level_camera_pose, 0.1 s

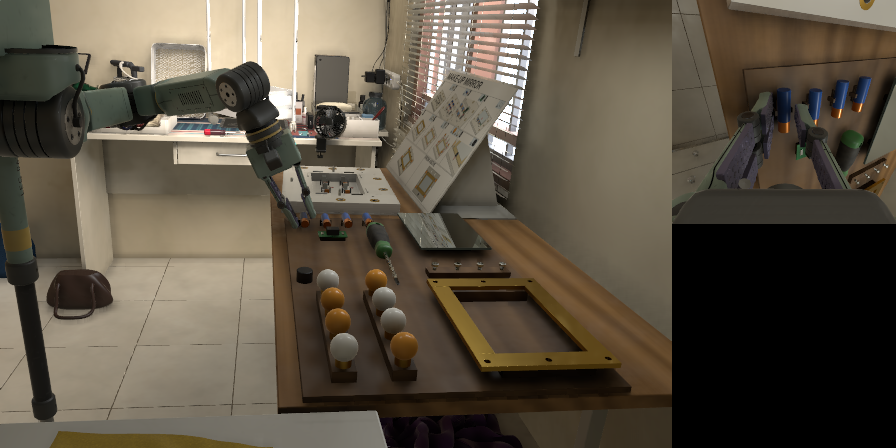R -49 333 1002, 42 91 5, 90 -42 10, 23. Base. Camera 366, 2 33 94, 100 -5 0
R488583500542591505590458510023 B500500500

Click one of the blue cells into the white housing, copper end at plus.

R488583500542591505590457510000
